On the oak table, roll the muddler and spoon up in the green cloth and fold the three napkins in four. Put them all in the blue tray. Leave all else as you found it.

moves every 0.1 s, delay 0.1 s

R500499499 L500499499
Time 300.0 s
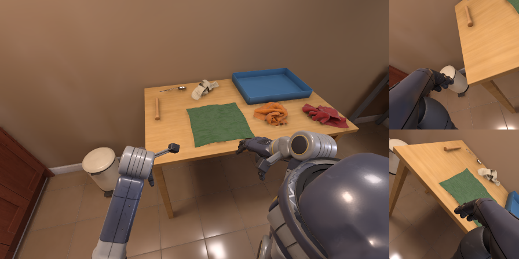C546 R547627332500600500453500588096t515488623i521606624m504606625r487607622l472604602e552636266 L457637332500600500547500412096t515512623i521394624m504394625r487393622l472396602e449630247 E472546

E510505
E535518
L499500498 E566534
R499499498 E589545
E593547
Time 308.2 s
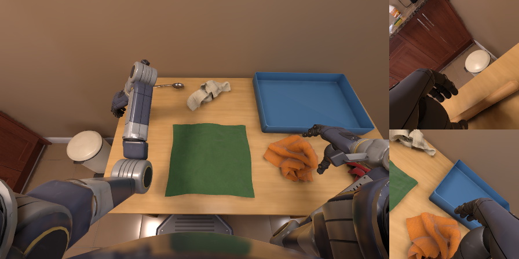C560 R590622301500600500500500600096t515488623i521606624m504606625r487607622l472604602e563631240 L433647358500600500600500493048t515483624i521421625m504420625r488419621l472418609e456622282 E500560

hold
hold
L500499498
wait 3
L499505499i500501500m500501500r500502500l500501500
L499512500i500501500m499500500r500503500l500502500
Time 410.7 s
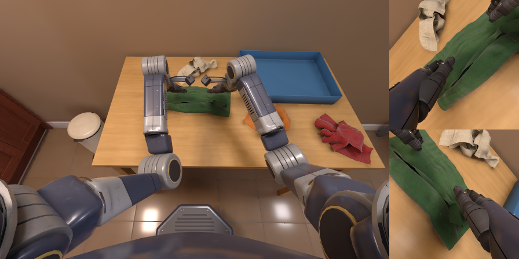C560 R529647364505595470484531594029t555604574i527644597m504653602r482645597l460623585e563617289 L476647364494595470484469406029t556396575i527357597m504347602r482355597l460377585e477615282 E500560

R499511499499500500500 L499511498499500500500
R500514500 L500515498499500500500
R500515500499500500500 L500516499499500500500
R500516499 L500515499
R500514499 L500514498
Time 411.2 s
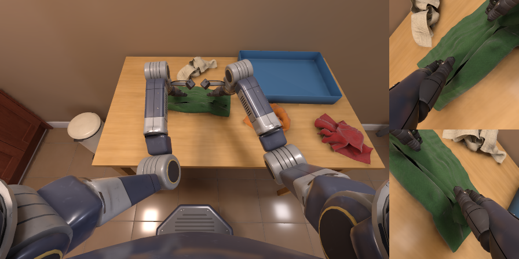C560 R529654364505594467484533593029t555604574i527644597m504653602r482645597l460623585e563617288 L476654364494594467484467407029t556396575i527357597m504347602r482355597l460377585e476616282 E500560

R499510499500500499500 L500511498500500500500
R499506499 L500506498
R500503499500500500500 L499502499500500500500
hold
R500499499
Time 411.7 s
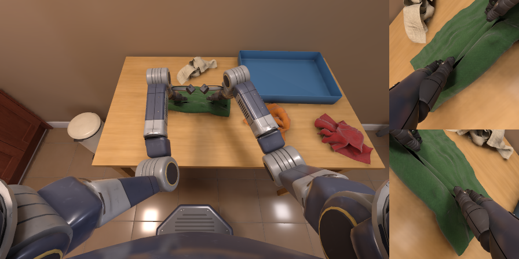C560 R529659364506594466484534593029t555604574i527644597m504653602r482645597l460623585e562618287 L476659364494594467484466407029t556396575i527357597m504347602r482355597l460377585e475617281 E500560

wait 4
R499498499
hold
hold
hold
R499500496 L500500495
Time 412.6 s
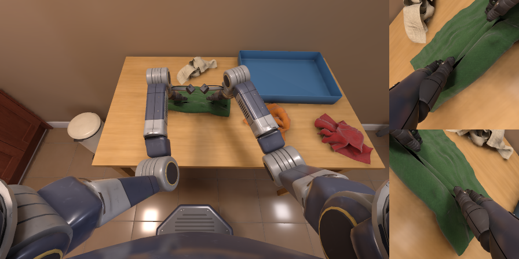C560 R529659364506594467484534593029t555604574i527644597m504653602r482645597l460623585e562618287 L476659364494594467484466407029t556396575i527357597m504347602r482355597l460377585e475617281 E500560

R499500493 L500500491
R500499490 L499499488
R499499488 L498499486
R499500486 L499499483
R499500484 L499500481
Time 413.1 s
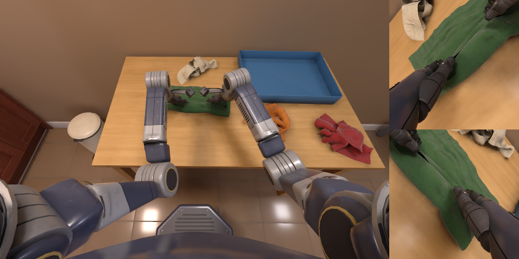C560 R528659360506594467484534593029t555604574i527644597m504653602r482645597l460623585e562620285 L476659359494594467484466407029t556396575i527357597m504347602r482355597l460377585e475619277 E500560

R499499483e504506490 L498500480e500507485
R498499482 L498500478
R499499482 L499499477
R498500481 L498499477
R498500481 L498500477
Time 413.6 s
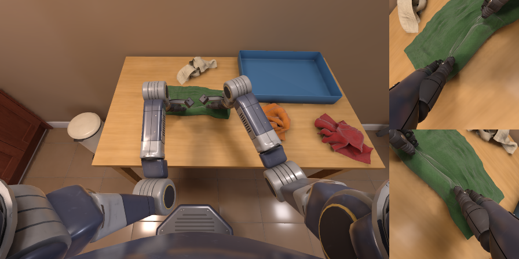C560 R528659352506594467484534593029t555604574i527644597m504653602r482645597l460623585e563624278 L475659348494594467484467407030t556396575i527357597m504347602r482355597l460377585e473624267 E500560

R499499482 L498500478
R499499483 L498500479
R498500483 L499500479
R498500484 L499500481
R499499486 L499500483
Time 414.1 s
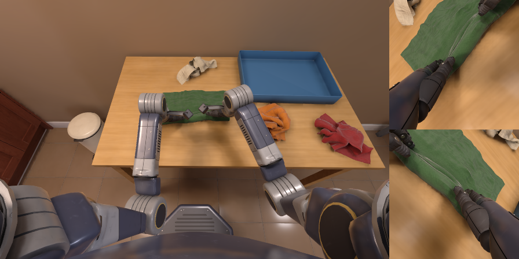C560 R527659342506594467484534593029t555604574i527644596m504653602r482645597l460623585e562627270 L475659336494594467484467407030t556396575i527356597m504347602r482355597l460377585e467629257 E500560

R500500488 L499500485
R499500490 L499500488
R499500493 L500500492
R500500495 L500500495
hold
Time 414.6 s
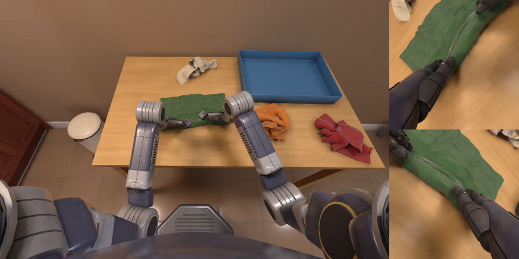C560 R527659337506594467484534593029t555604574i527644596m504653602r482645597l460623585e561629265 L474659330494594467484467407030t556396575i527356597m504347602r482355597l460377585e462631252 E500560

Ri500499501 L499499498
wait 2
L500500499
hold
R499496500 L500496500
R499492501501500500500 L500491501501500500500
